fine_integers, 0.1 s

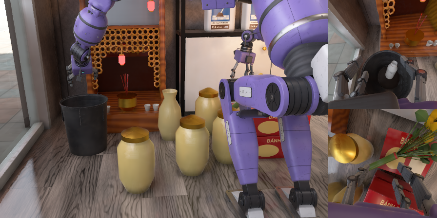R 743 -95 316, 5 13 -99, 13 -98 -12, 77. L 612 752 385, 75 13 -65, 17 -98 0, 104. Camera -954 480 740, 94 -8 -32, -9 -100 -1
74333,-9526,31627,-30085,-1913,-928,7650,61204,75246,38514,-27743,-2432,-12867,10404

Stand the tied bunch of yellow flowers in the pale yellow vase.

74623,-10028,30327,-30026,468,-923,7651,60092,73695,38814,-28185,-1079,-12950,10403
